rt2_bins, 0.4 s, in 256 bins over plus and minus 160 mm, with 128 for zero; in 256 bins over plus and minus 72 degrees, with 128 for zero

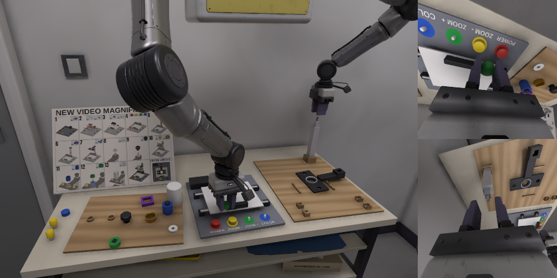R 183 -438 254, 0 0 -100, -100 9 0, 30. L -111 73 85, 0 0 -100, -10 100 0, 25. Base. Camera -713 288 584, 88 -24 -41, -25 -97 1

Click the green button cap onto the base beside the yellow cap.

0 128 128 128 128 128 128 173 119 75 117 129 128 118 210 128 128 128
